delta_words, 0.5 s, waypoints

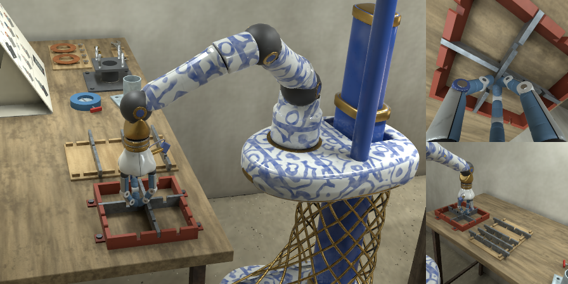R -135 896 1390, 1 100 1, 28 0 -96, 1, tips 0 -14 145, 5 3 145, -4 3 145. Base. Camera 1780, 3 46 89, 100 -5 0

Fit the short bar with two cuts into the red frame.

R right 1 down 1 open 15t500488499i505502502m496502501 B500500500
